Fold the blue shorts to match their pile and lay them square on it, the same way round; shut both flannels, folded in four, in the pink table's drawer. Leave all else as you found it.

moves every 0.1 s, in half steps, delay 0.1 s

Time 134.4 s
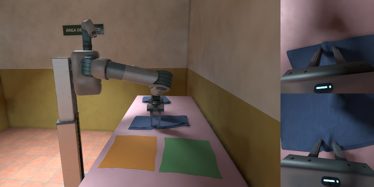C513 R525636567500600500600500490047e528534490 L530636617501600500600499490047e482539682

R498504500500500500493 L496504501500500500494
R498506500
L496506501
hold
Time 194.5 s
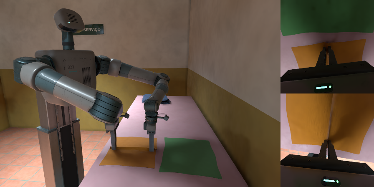C513 R457637487500600501492501400006e466547406 L513637482500600500492500400011e535546561

L497504499500500500495
hold
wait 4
R496490498 L498490501
R496476498 L497476499
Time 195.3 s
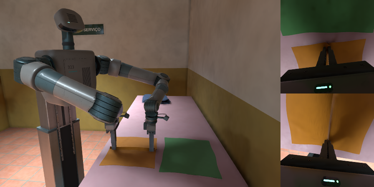C513 R457637487500600501492501400002e466547406 L513637482500600500492500400009e534546561

R496454498 L497456499
R496438498 L496438498
R495430499498500501500 L496430500502500499500
R496428498 L495426499
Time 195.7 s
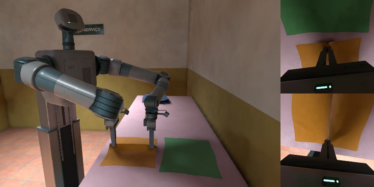C513 R457630487500600500492500400002e467543406 L513630482500600499492499400009e535543562

R497428499 L497426499
R497426499 L497426499
R496428500 L498426501
R497426502 L497428502
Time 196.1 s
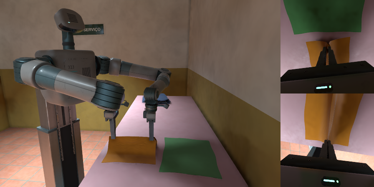C513 R457618487500600500492500400002e469535405 L513618482500600500492500400009e537537562

R496428505 L498426504
R497428506 L499426505
R498428508 L498426508e505452504
R499428510 L498428508
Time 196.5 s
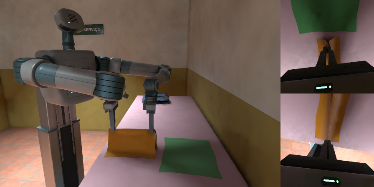C513 R457606487500600500492500400002e470526406 L513606483500600500492500400009e538530563

R497432511 L498432508
R496438509 L498438508
R497450506 L498448508
R497462506 L499460505
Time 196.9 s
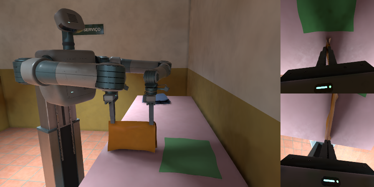C513 R457595489500600500492500400002e472518407 L513595484500600500492500400009e538523565

R498476504 L498476504
hold
hold
hold
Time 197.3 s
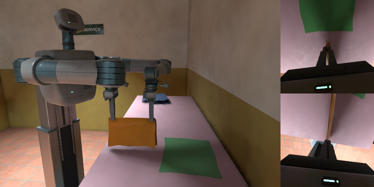C513 R457591490500600499492499400002e472515408 L513591485500600500492500400009e538520566

hold
hold
L497498499
hold
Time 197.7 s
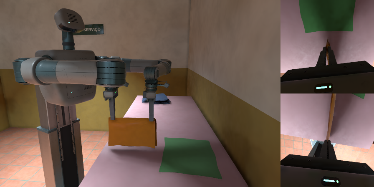C513 R457591490500600500492500400002e472515408 L513591485500600500492500400009e538520566

hold
hold
hold
hold
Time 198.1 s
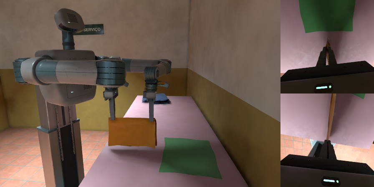C513 R457591490500600500492500400002e472515408 L513591485500600500492500400009e538520566

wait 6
R498508492502500499500 L498506492502500499500
R497518483 L499516482
R496530470506500499500 L498530469506500499500
R496538458508502498500 L498538457506500499500
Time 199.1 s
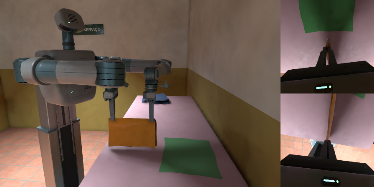C513 R457592489500600500492500400002e471516406 L513592484500600501492501400009e538521564

R496540449509502499500 L495538447509500499500
R493538444509500499500 L494534443508500498500
R491532441509500499500 L492530442508500498500
R491528441509500499500 L492528440508500498500
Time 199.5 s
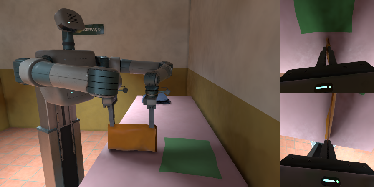C513 R457599482500600505491505401002e466522395 L513599477500600505492505400009e539524553

R490526439509500499500 L492526440508500498500
R491528438509500499500 L491526438509500499500
R491528438511500498500e427518415 L492528440509500499500
R492530440511500498500 L492530440509500499500
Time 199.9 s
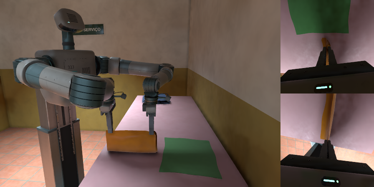C513 R456604472501600510491510401002e456526381 L512604467501599510492510401009e538527540

R492532442511500498500 L492532442510500497500
R493534444511500498500 L493534444510500497500
R493536444511500498500 L493536444510500497500
R493538444511500498500 L494536446511500498500
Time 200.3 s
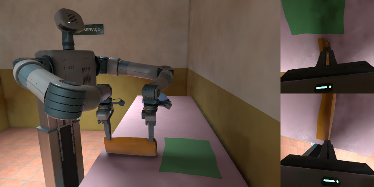C513 R455609462501599516491516402002e444530368 L511609457501599516492516402009e536530526

R494538446511500498500 L494538446511500498500
R494540446511500498500 L495538447511500498500
R493540448511500498500 L493540448511500498500
R494540450511500498500 L494540450511502498500
